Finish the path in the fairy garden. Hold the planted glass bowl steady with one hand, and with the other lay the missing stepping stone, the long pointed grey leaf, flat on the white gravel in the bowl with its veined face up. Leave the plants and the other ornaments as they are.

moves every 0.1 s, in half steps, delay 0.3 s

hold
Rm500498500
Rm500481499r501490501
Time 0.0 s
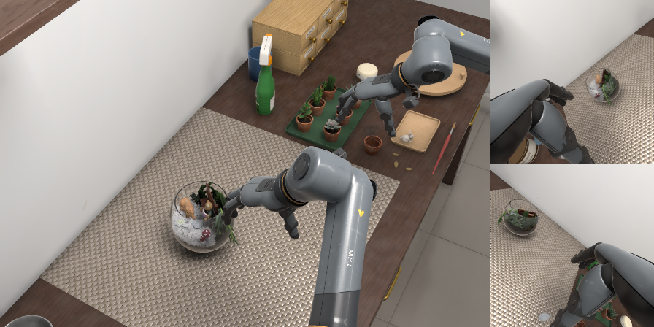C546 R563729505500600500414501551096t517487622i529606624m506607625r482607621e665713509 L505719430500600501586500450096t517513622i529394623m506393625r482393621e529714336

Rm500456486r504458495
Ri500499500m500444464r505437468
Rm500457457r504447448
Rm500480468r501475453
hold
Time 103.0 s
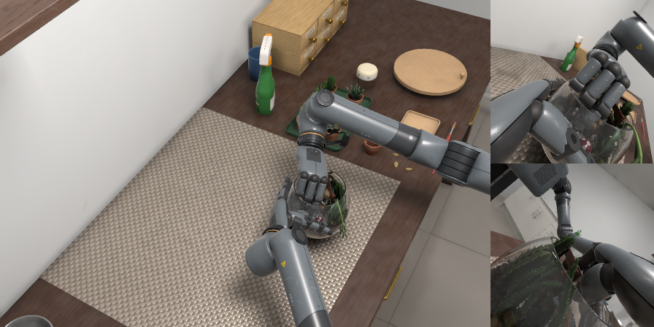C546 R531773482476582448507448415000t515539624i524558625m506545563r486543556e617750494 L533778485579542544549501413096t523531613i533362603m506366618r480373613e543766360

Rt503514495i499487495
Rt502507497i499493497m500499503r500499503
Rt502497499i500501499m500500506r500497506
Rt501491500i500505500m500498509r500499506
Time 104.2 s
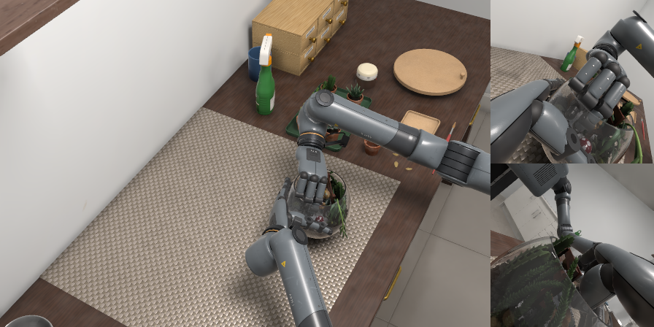C546 R531773482476582448507448415007t517529624i525563624m506544575r487540566e617750494 L533778485579542544549501413096t523531613i533362603m506366618r480373613e543766360

Rr500500501
Ri500500501
hold
hold
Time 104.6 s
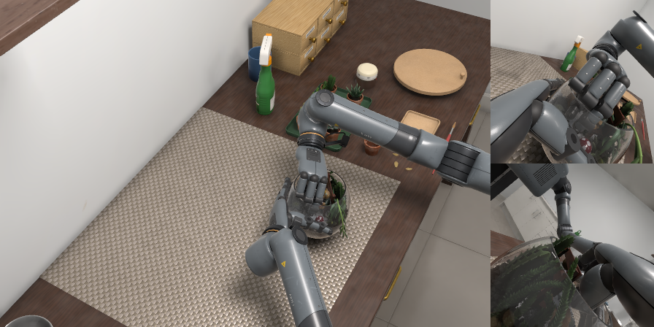C546 R531773482476582448507448415008t517530623i525563625m506544575r487541567e617750494 L533778485579542544549501413096t523531613i533362603m506366618r480373613e543766360

Ri500500499
hold
hold
hold
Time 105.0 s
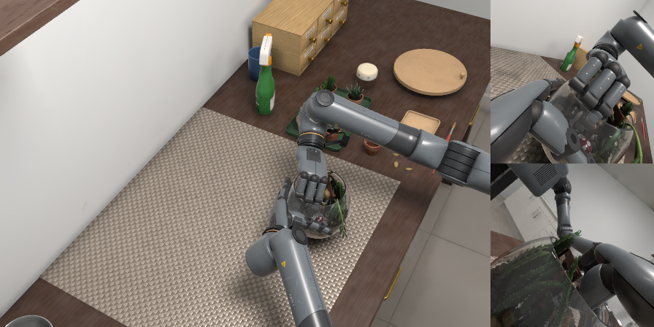C546 R531773482476582448507448415008t517530623i525563626m506544575r487540567e617750494 L533778485579542544549501413096t523531613i533362603m506366618r480373613e543766360

hold
hold
R500494507502500499500
R497488514504500499500r500499500
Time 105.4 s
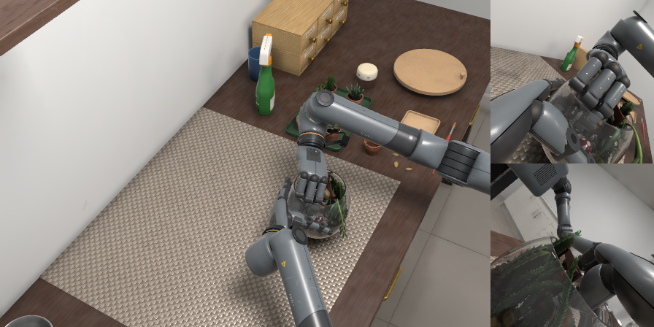C546 R531773482476582448507448415007t517530623i525563625m506544575r487540567e617750494 L533778485579542544549501413096t523531613i533362603m506366618r480373613e543766360

R499482520504502499500
R500480522506502501500
R502476523507502500500
R503472525509502499500r500501500
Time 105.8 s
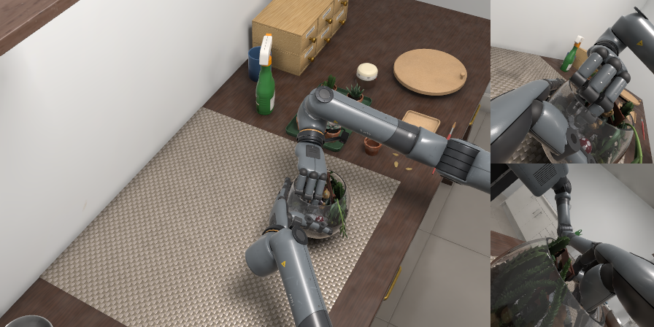C546 R531771484476583450507450414007t517530623i525563625m506544575r487540567e616749494 L533778485579542544549501413096t523531613i533362603m506366618r480373613e543766360

R505468525510502500500
R507464527510502500500
R509464528512504499500
R509462528512504499500
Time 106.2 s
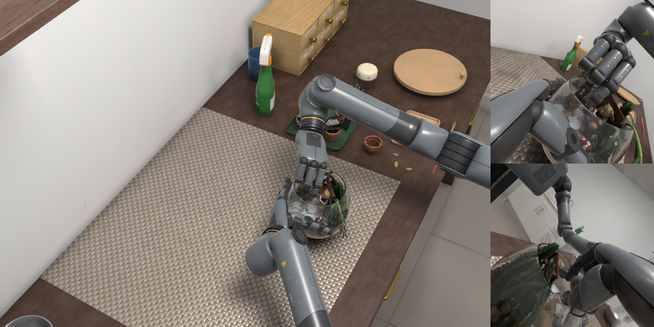C546 R531766489475586455505455411008t517530623i525563625m506544575r487540567e616745495 L533778485579542544549501413096t523531613i533362603m506366618r480373613e543766360

R508456526510502500500
R506448523508502502500
R504440517
R504442512
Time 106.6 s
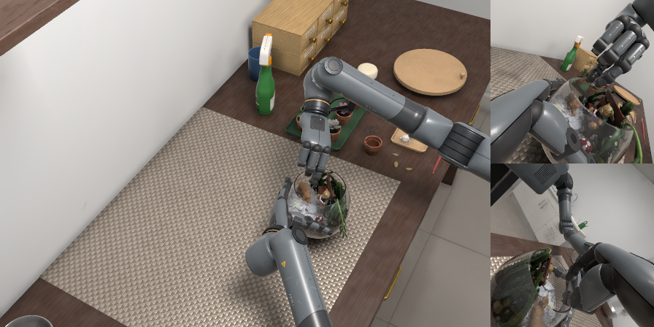C546 R533758496474589463503462407008t517530623i525563625m506544575r487541567e617740497 L533778485579542544549501413096t523531613i533362603m506366618r480373613e543766360

R502464506
hold
hold
hold
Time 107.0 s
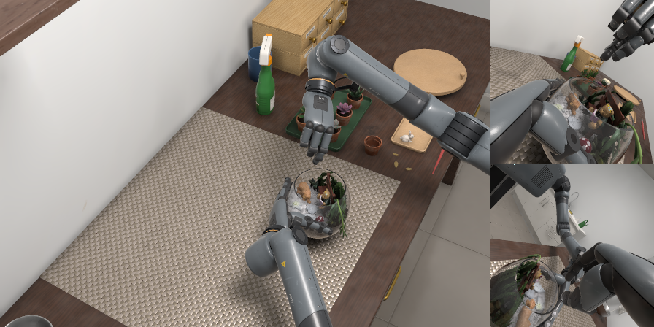C546 R534746499474590466503465406008t517530623i525563625m506544575r487541567e615732498 L533778485579542544549501413096t523531613i533362603m506366618r480373613e543766360

hold
hold
hold
hold
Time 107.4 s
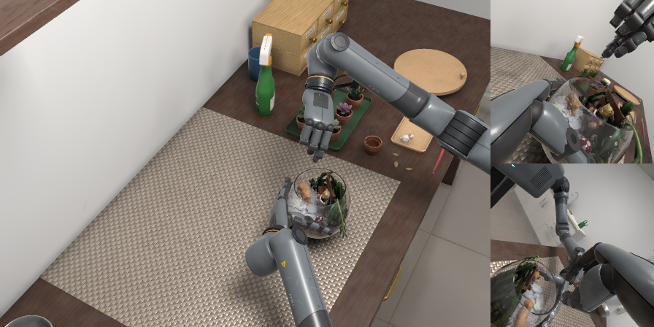C546 R533746499474590465503465406008t517530623i525563625m506544575r487541567e615732498 L533778485579542544549501413096t523531613i533362603m506366618r480373613e543766360

hold
hold
hold
hold
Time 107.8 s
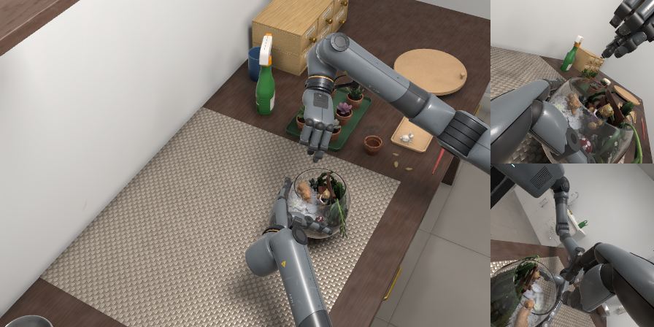C546 R533746499474590465503465406008t517530623i525563625m506544575r487541567e615732498 L533778485579542544549501413096t523531613i533362603m506366618r480373613e543766360

hold
hold
hold
hold
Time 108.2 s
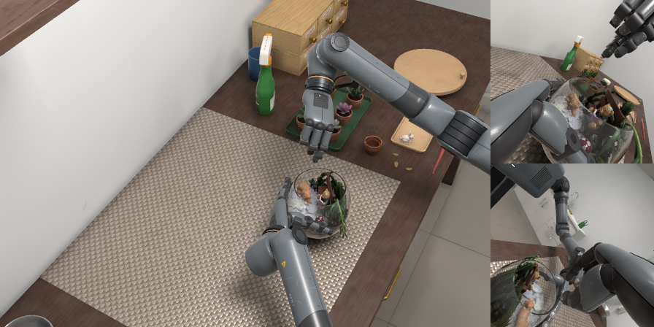C546 R533746499474590465503465406008t517530623i525563625m506544575r487541567e615732498 L533778485579542544549501413096t523531613i533362603m506366618r480373613e543766360

hold
hold
hold
hold
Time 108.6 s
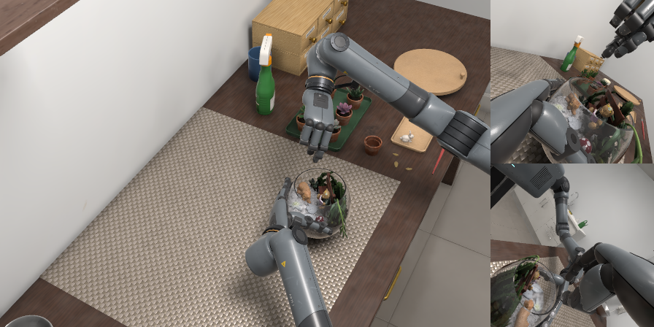C546 R533746499474590465503465406008t517530623i525563625m506544575r487541567e615732498 L533778485579542544549501413096t523531613i533362603m506366618r480373613e543766360

hold
hold
hold
hold
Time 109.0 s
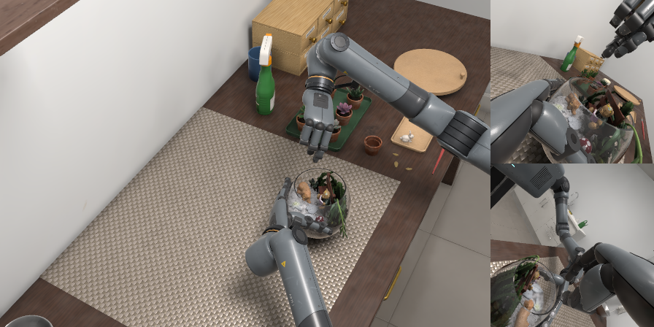C546 R533746499474590465503465406008t517530623i525563625m506544575r487541567e615732498 L533778485579542544549501413096t523531613i533362603m506366618r480373613e543766360

hold
hold
hold
hold
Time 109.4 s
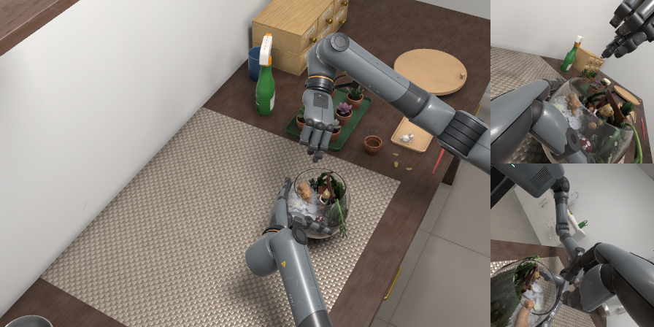C546 R533746499474590465503465406008t517530623i525563625m506544575r487541567e615732498 L533778485579542544549501413096t523531613i533362603m506366618r480373613e543766360

hold
hold
hold
hold
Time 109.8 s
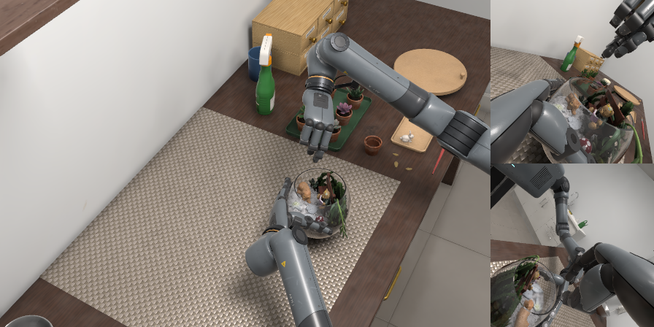C546 R533746499474590465503465406008t517530623i525563625m506544575r487541567e615732498 L533778485579542544549501413096t523531613i533362603m506366618r480373613e543766360

hold
hold
hold
hold
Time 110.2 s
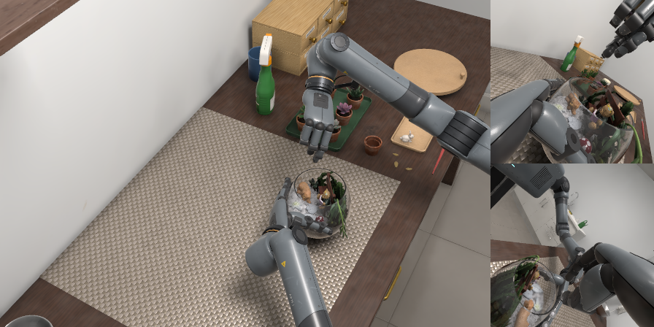C546 R533746499474590465503465406008t517530623i525563625m506544575r487541567e615732498 L533778485579542544549501413096t523531613i533362603m506366618r480373613e543766360

hold
hold
hold
hold
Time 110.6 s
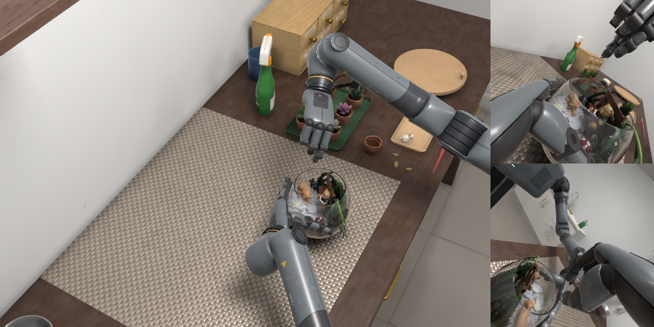C546 R533746499474590465503465406008t517530623i525563625m506544575r487541567e615732498 L533778485579542544549501413096t523531613i533362603m506366618r480373613e543766360

hold
hold
hold
hold
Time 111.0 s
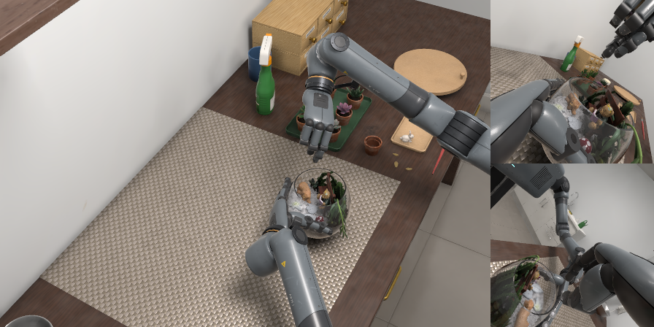C546 R533746499474590465503465406008t517530623i525563625m506544575r487541567e615732498 L533778485579542544549501413096t523531613i533362603m506366618r480373613e543766360

Lt499503498i500499499m500496497r500496497
hold
hold
Li500498498m500496497r500496497
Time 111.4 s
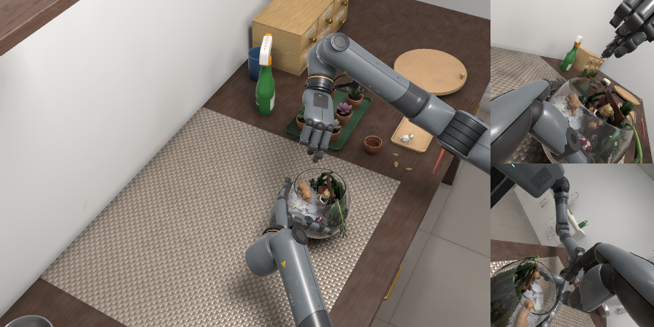C546 R533746499474590465503465406008t517530623i525563625m506544575r487541567e615732498 L533778485579542544549501413096t523531613i533362603m506366618r480373613e543766360

Lm500496497
Li500498498m500496497r500496497
Li500498498m500496497r500497497
hold
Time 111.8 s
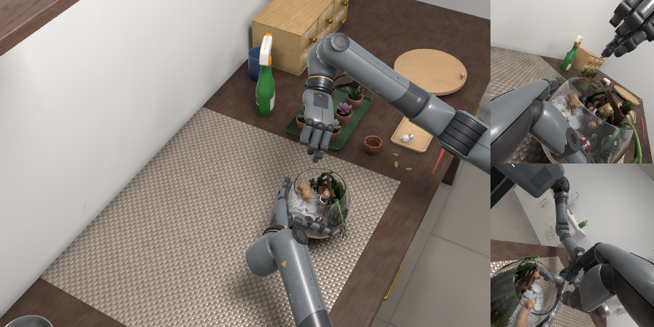C546 R534746499474590465503465406008t517530623i525563625m506544575r487541567e615732498 L533778485579542544549500413096t523532612i533360600m506360614r480368609e543766360

R500500500502500499500 Lt500501499i500500501m500496497r500497497
Lm500497497r500497497
Lt500501499r500497497
Li500501501m500499498r500497497
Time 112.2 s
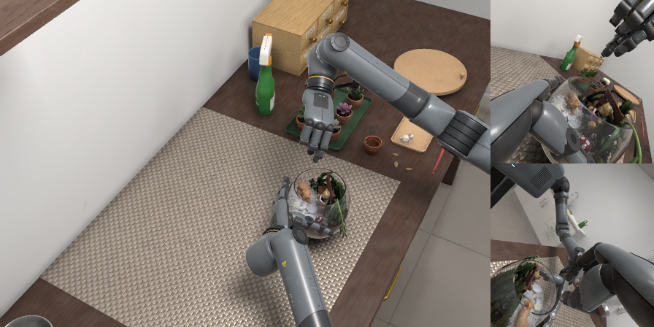C546 R534746499474590466503465406008t517530623i525563625m506544575r487541567e615732497 L534778485579542544548500412096t523532612i533358598m506356611r479365606e543766360

Lm500498497r500497497
Lm500497497
Rt500497501i500505501m500500501 Li500501501m500497497r500498498
Rt499481503i502523501m500505515r500500507 Li500501501m500497497
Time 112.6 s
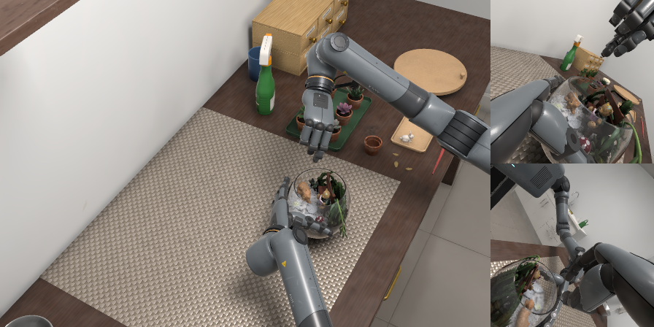C546 R534746499474590466502466406008t517530623i525563625m506544575r487541567e615732497 L534778485579542544548500412096t523534611i533360599m506353608r479361602e543766360

Rt499462500i504543496m500531536r500512531 Lm500497496
Rt500443486i506555485m500560537r496552547 Li500501501r500499499
Rt501453483i505545481m500573519r493580532 Li500501501m500499499
Rt501469484m500561498r493578506 Li500501501
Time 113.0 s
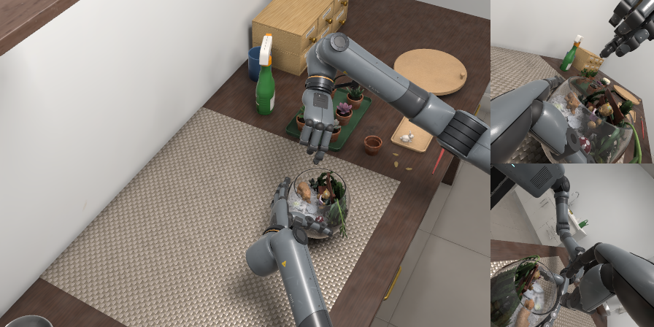C546 R533746499474590466502465406025t516520626i526576626m506545584r487540571e615732497 L533778485579542544548500412096t523534611i533361601m506350604r478359600e543766360

Rm500534491 Li500501501
Ri500503497 Li500501501
Rt500496496r499505496 Li500501501m500499499
Rt500498497 Li500501501
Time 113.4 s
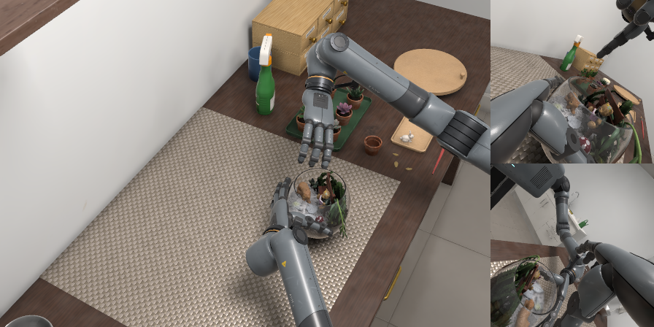C546 R533746499474590466502466406096t517469613i532628608m506623611r481621610e615732497 L533778485579542544548500412096t523534611i533362602m506348602r478358599e543766360

Ri500500501m500498503r500498502 Li500501501
Ri501504497r500498502
Ri501505497r500498502
Ri501505496m500498503r500500501 Li500501501
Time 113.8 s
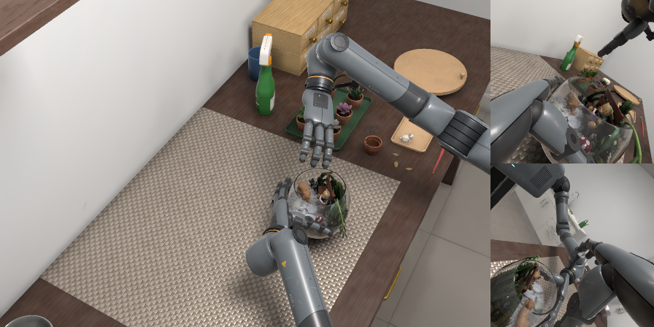C546 R533746499474590466502465406096t517464607i532630606m506631607r480630604e615732497 L533778485579542544548500412096t523534611i533363603m506347601r478358599e543766360

Ri500503497r500500501
Ri500503498m500498503
Rm500499502r500501500 Li500501501
Rm500500501
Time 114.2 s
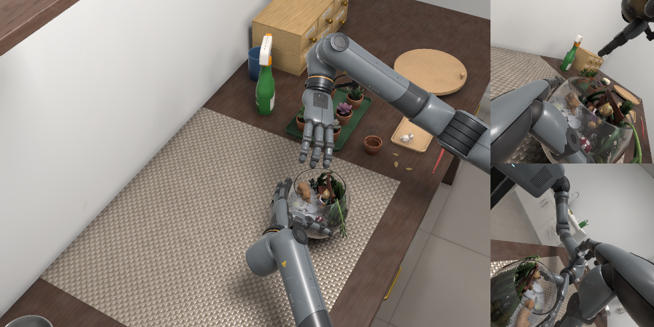C546 R533746499474590466502466406096t517463606i532635603m506628611r480628606e615732497 L533778485579542544548500413096t523534611i533363603m506347601r478358599e543766360

Ri500502498m500502500r500502499
Ri500503498 Li500501501
Ri500503498m500502500r500502499
Ri500502498m500502500
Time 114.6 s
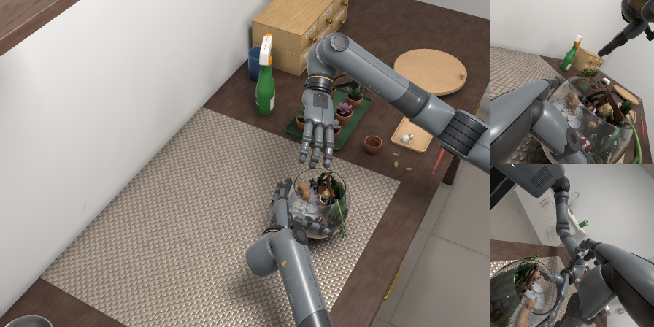C546 R533746499474590466502466406096t517463606i533637601m506628614r480629606e615732497 L533778485579542544548500413096t523534611i533364604m506347601r478358599e543766360

Ri500502498m500502500
Ri500502498m500502500r500501500
Rm500503499r500501500
Rr500501500
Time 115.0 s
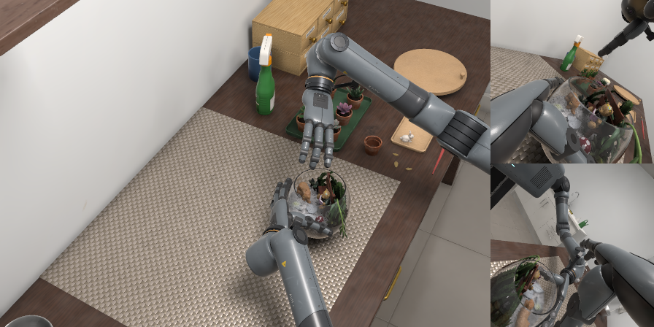C546 R533746499474590466502465406096t517463606i533641599m506630613r479631605e615732497 L533778485579542544548500413096t523534611i533364604m506347601r478358599e543766360

R502498499499506496500i500500499m500503499r500502499e512498506 L495496496
R503496498499518488500r500502499 L484490487
R507492500499534481500m500502499r500502499 L475484481i500499499
R510490500496546473500m500502499r500502499 L474482479i500497497
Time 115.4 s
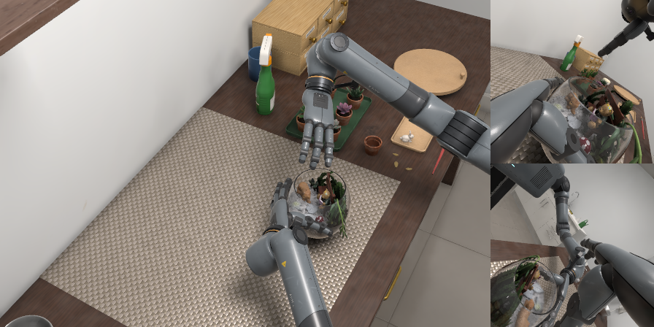C546 R533746499474591466502465406096t517463606i533643597m506633613r479633605e615732497 L533778485579542544548500413096t523534611i533364604m506347601r478358599e543766360

R516492501494552470500i500500501r500502499 L470476474500498500500
R518494502491556470500i500499501r500502499 L457462462500494500500i500497497
R521494502487556470500i500500501m500502500r500502499 L450454449500490500500i500498498
R526496502483554473500r500502498e569506523 L455452441500488500500i500498498
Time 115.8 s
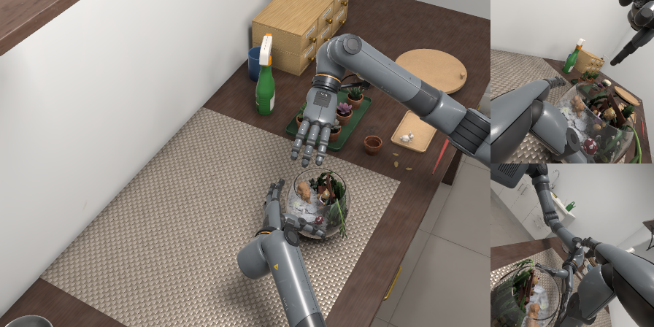C546 R536744499482594472465467412096t517463606i533643596m506636611r479636604e625735503 L527774480579542545549500413096t523534611i533362602m506347601r478358599e541764357

R529500504481554472500m500502500r500502498 L460454435500484500500
R531502506477554474500i500502498m500503499r500502498 L466456434502480499500i500499499
R532504507475554478500m500503498r500501499 L470458428502478499500i500499499
R533508506475554481500m500503498r500501500 L473460426500476500500i500499499e502488416
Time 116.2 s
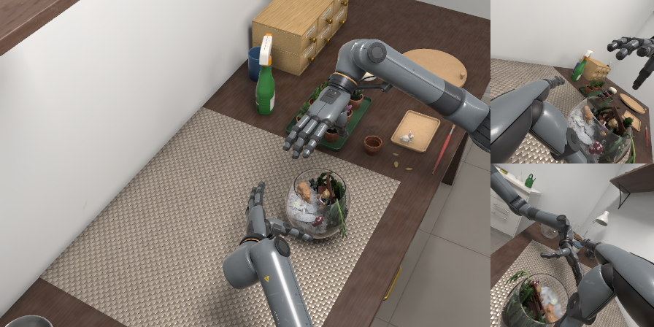C546 R540744500490594468430470435096t517463606i533643596m506639611r479638602e636737507 L518765470575542551556501417096t523534611i533360600m506347601r478358599e539762349

R535510505473554482500i500502498m500503498 L475460425500474500500i500499499e506482413
R535514505470554484500r500501500 L476460424500474500500i500499499
R534518503468554488500i500502498m500502499r500502498 L478462423500474500500i500499499
R534520503467554491500i500500499m500502499r500503497 L481462423502474499500i500499499
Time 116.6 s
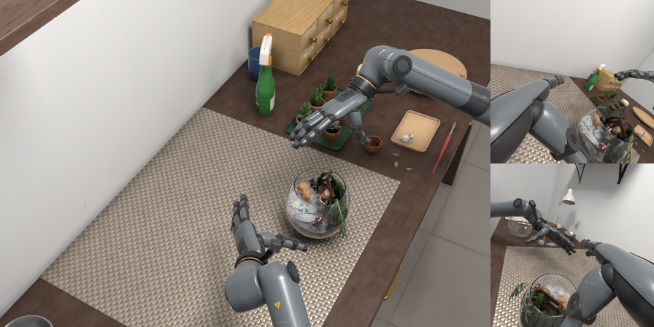C546 R548745501488588454405477479096t517463606i533644595m506643609r479640601e658737510 L510755453563542565572501430096t523534611i533358598m506347601r478358599e539760327

R532524504468554496500m500502499e594450481 L482464422502472499500i500499499
R530526501467554498500i500502498m500502499e591434473 L484464421500472500500i500499499
R526530499467554501500i500502497m500502498r500501499e576418469 L485466423500472500500
R520530498469548504500m500502498r500501499e546396468 L485470430500474500500i500499499
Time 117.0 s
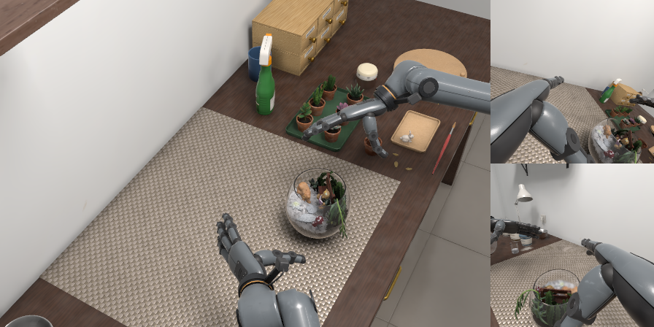C546 R555749502472577442404483524096t517463606i533643596m506645608r478643598e679731507 L506747436548542577585501447096t523534611i533357597m506347601r478358599e544756309

R516530499475544505500i500499501m500502498e511358460 L487476439499476498500i500499499
R509528496479538508500i500497503m500501499e464330452 L490480454500482500500
R505530487480532509500m500501500e426342449 L494486467500488500500i500499499
R504526495481532508500m500501500e419386454 L495492475502490499500i500499499
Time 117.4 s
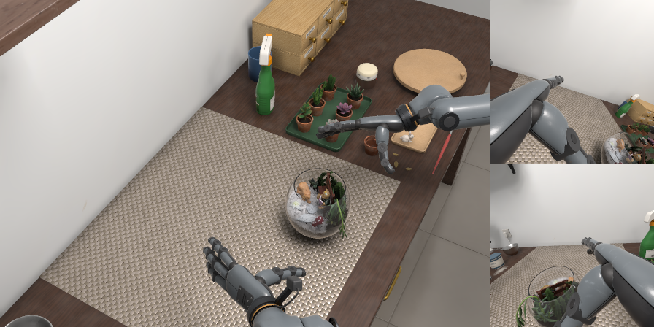C546 R559754502451564441418490557096t517463606i534645593m506648606r478644597e689716502 L503741423533542584593501463096t523534611i533357596m506347601r478358599e550753299

R502534496481536511500e416428466 L495494482
R500546493479542515500i500500501m500502498e425472491 L499496491500498500500i500499499
R496556488484538511500m500503497e445512516 Li500499499
R490554492492520506500i500501500e459530526
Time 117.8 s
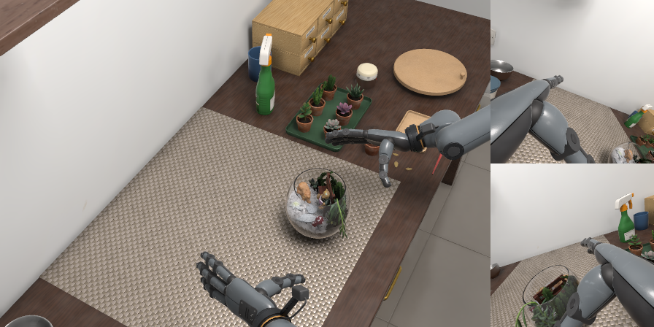C546 R559760500433552447436496577096t517463606i533642596m506649605r478644597e678684492 L501739415525542587596500472096t523534611i534356595m506347601r478358599e554751293

R489540495e468524517 Li500499498
R495518496i500501498m500501499e485510506
Ri500502498e497502502
Li500499498
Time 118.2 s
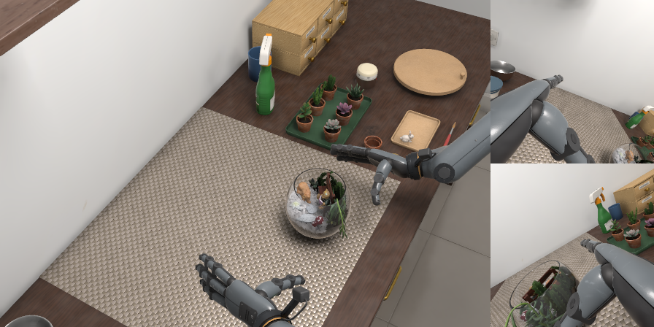C546 R558771499420542458453500589096t517463606i533643596m506652602r478644597e664684493 L501738415525542587596501473096t523534611i534355594m506347601r478358599e555751292

Li500499498
Li500499498
R498500501 Li500499498
L500500500i500499498
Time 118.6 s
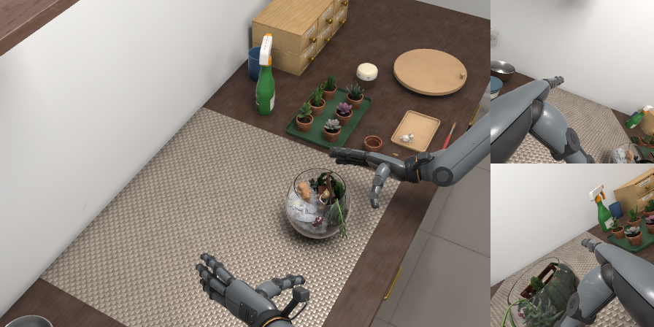C546 R557772498420542458453500588096t517463606i534645594m506653602r478644597e662685494 L501738415525542587596501472096t523534611i533357597m506347601r478358599e555751292

Li500499498
Li500499498
Li500499498
Li500499498
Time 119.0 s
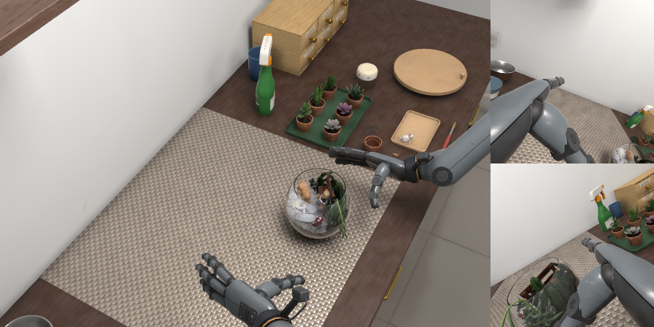C546 R557772498420542458453500588096t517463606i534645594m506653602r478644597e662685494 L501738415525542587596501472096t523534611i533359599m506347601r478358599e555751292

Li500499498
Li500499499
hold
hold
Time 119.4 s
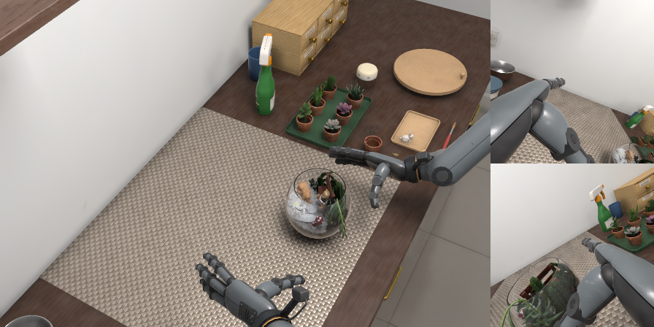C546 R557772498420542458453500588096t517463606i534645594m506653602r478644597e662685494 L501738415525542587596501472096t523534611i533361601m506347601r478358599e555751292

R503496501
R511480512 Li500499499
R520462522
R525440529e560478478 Li500499499
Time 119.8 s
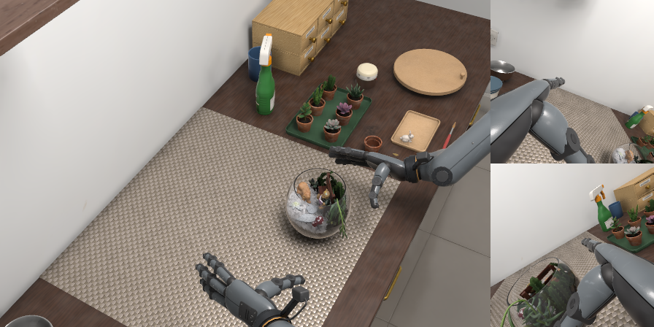C546 R557772498420542457453500588096t517463606i534645594m506653602r478644597e662685494 L501738415525542587596501472096t523534611i533360600m506347601r478358599e555751292

R525426536e550462460 Li500499499
R522416543e550462456 L499500498i500499499
R519410548e555474460 Li500499499
R515408550e555488467 Li500499499
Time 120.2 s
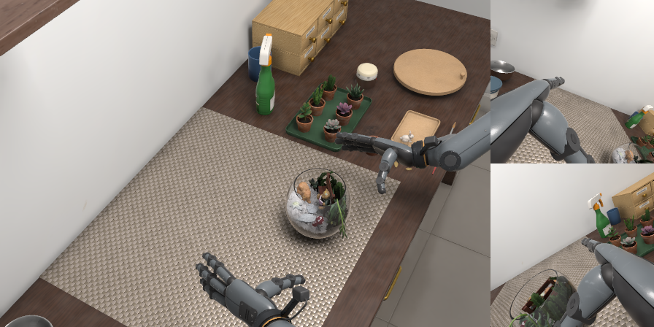C546 R562762504420542458453500588096t517463606i534645594m506653602r478644597e672683492 L501738415525542587596501472096t523534611i533359599m506347601r478358599e555751292

R513408550e554502477 Li500499499
R510408549e554516487 Li500499499
R508408546e553532500 Li500499499
R506420540500500500500 Li500499499
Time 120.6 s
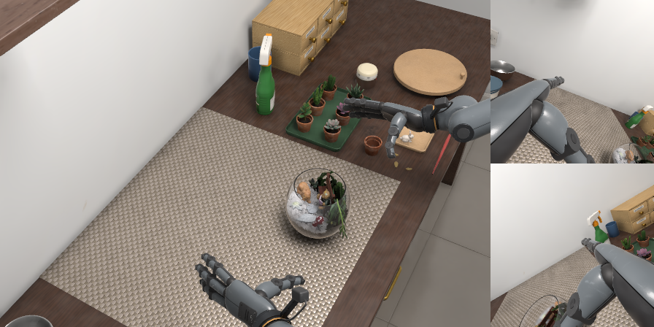C546 R565743514420542457453500588096t517463606i534645594m506653602r478644597e683677484 L501738415525542587596501472096t523534611i533358598m506347601r478358599e555751292

R502438530 Li500499499
R501464519 Li500499499
Li500499499
Li500499499
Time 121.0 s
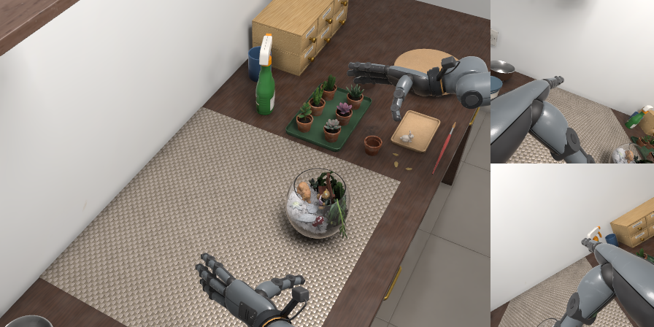C546 R567724524420542457453500588096t517463606i534645594m506653602r478644597e695685484 L501738415525542587596501472096t523534611i533357597m506347601r478358599e555751292

Li500499499
Li500499499
R498502497 Li500499499
R489506488501496497500 Li500499499
R478512476501490494500 Li500499499
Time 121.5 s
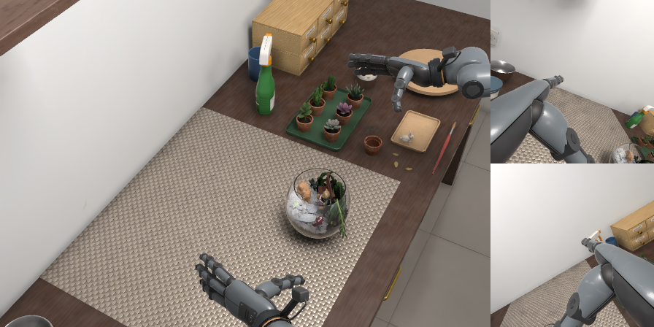C546 R567722525420542457453500588096t517463606i534645594m506653602r478644597e696685484 L501738415525542587596501472096t523534611i533356595m506347601r478358599e555751292

R469520463500486493500 Li500499498
R461526451499482491500
R458528444499480491500
R458526439498478494500 Li500499498
